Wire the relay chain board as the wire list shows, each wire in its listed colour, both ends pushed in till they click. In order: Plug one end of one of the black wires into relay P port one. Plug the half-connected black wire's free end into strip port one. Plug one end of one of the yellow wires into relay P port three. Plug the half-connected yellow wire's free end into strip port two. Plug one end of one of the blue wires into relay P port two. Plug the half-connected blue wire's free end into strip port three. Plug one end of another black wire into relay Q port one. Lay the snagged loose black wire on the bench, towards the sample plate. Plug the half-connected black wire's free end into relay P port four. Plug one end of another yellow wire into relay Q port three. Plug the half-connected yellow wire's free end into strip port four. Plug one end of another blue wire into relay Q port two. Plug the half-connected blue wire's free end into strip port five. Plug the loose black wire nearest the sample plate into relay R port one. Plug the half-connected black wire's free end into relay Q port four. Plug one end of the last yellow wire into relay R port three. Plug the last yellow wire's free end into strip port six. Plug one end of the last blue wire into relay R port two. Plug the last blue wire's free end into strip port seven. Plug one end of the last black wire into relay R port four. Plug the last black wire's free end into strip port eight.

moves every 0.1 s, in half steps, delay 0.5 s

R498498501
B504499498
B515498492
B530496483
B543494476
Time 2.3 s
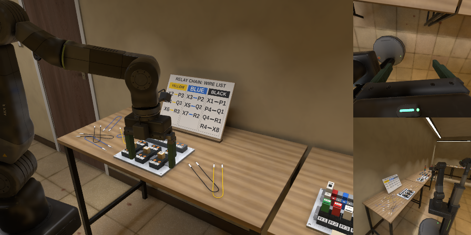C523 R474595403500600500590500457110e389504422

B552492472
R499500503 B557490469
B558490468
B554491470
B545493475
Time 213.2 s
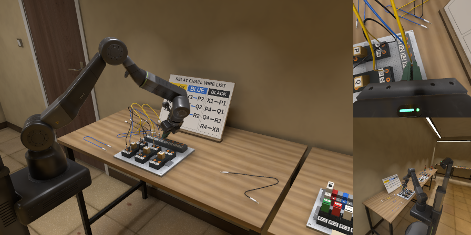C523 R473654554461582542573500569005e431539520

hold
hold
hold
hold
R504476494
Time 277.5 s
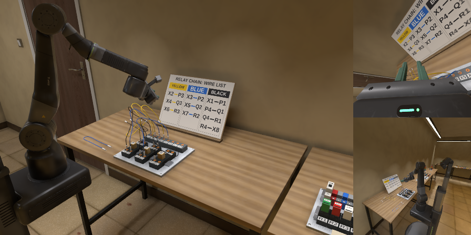C523 R464601566528541587544574450026e386506499

R456504572521520550500
R456504572521518550500
R456504572520518551500
R456508572518518551500
R456512572518516551500
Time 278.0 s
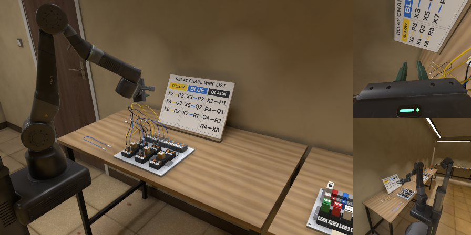C523 R452602585527535589495593465026e385507505

R460522570516516552500
R463536566512518554500
R467548557510520553500
R472558549508520554500
R479570539505522553500
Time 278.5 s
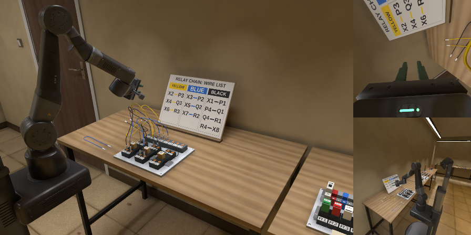C523 R440605605527532591447584486026e385508514

R485578529502526552500
R488586521500528551500
R491590518499528549500
R492594517497528546500
R493590514496524539500
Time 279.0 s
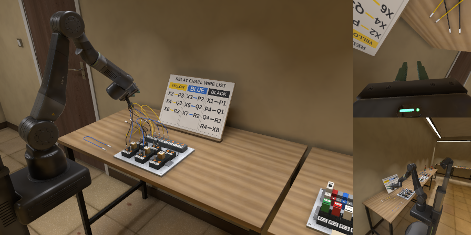C523 R433619621526538588412547506026e391515528

R493576512495514527500
R493560508495506513500
R495532504498502505500
R497510499
hold
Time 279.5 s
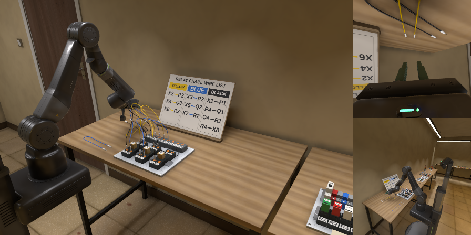C523 R431644626528552581405506530026e400527544

hold
hold
hold
R508516516498500501493
R513534532496500502500
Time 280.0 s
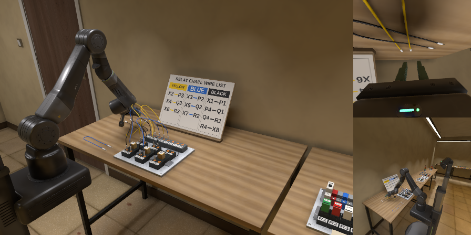C523 R430652628527555579405500532026e403532549

R514542538
R513538532497500499500
R509532520
R504526509500500500500
R501518502
R500510500
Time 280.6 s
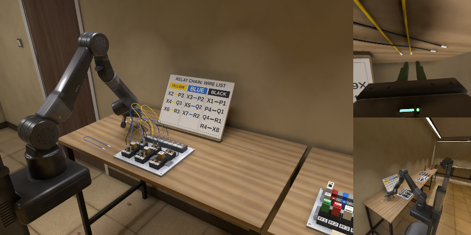C523 R432658633526557578405500532019e405538554

hold
hold
R499500498500500500481
hold
hold
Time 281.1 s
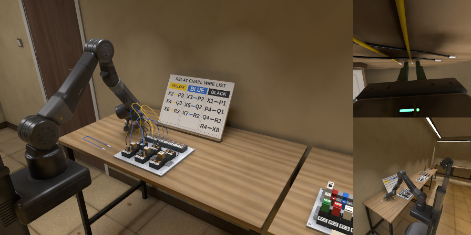C523 R434665637526558577405500532019e407544558

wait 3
R500498500
R500492500
R499482498
R499470498
R499464498
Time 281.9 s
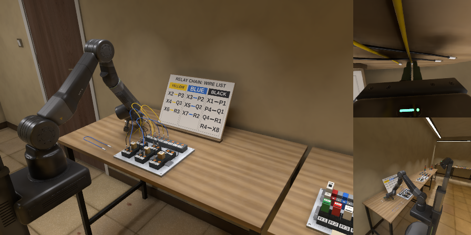C523 R433665636526558577405500532005e407544558

R499476498
hold
R498498501
hold
hold
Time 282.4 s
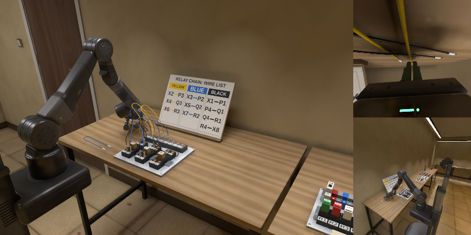C523 R434661636526558577405500532005e405540555

hold
R496472495502496495500
R493444490506488488500
R490428487507474477500
R488428488507460468500
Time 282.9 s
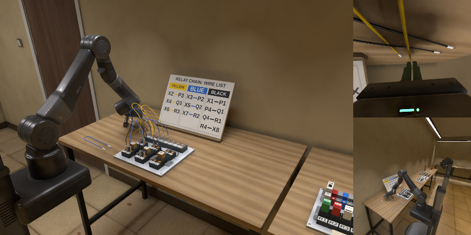C523 R434659637526558577405500532005e404539555

R489432490504454463500
R489438490504454463500
R489442492504454463500
R489446492504454461500
R489450490504454461500
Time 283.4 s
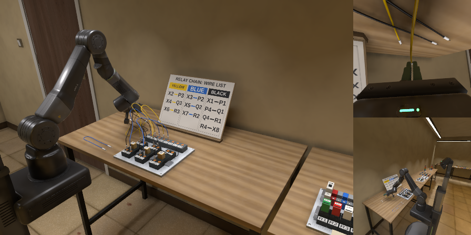C523 R432645635520550584402515515005e401531548

R489452490502454462500
R490452489500454462500
R490456487499454461500
R489458485499454461500
R489460485497454461500
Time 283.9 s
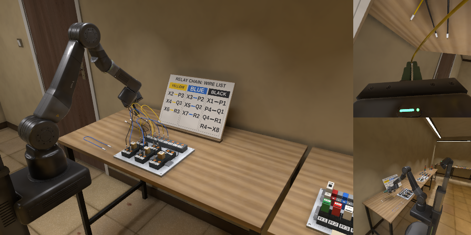C523 R429630632499544590416549475005e398524540

R489460485495454462500
R489460485495454461500
R488462484493454461500
R488462484493454461500
R490462483490456460500
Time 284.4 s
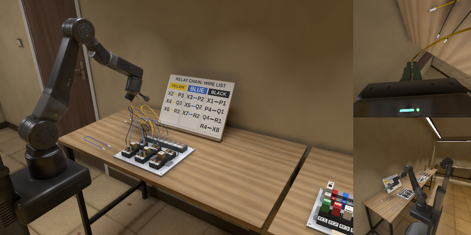C523 R426619629477549584457572446005e394519535

R489460481488456461500
R486460480486456462500
R488460479486456460500
R488460479484456461500
R487458477482458462500
